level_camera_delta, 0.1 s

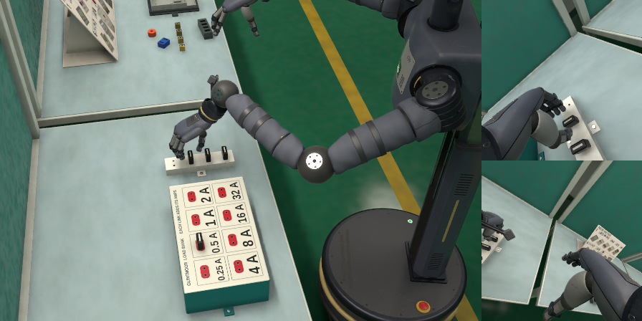R -14 983 1535, 0 100 0, -100 0 8, 96, tips 15 -12 123, 21 106 124, 4 106 125, -13 107 122, -28 104 102. L -146 1207 1278, 1 100 0, 98 -1 18, 35, tips 15 -22 124, 21 -72 125, 4 -72 125, -12 -72 122, -27 -74 109. Camera 1279, 0 70 71, 100 0 0

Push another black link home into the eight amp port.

R500500500 L500504500500500500498t500498500i500502500m500502500r500502500l500501500
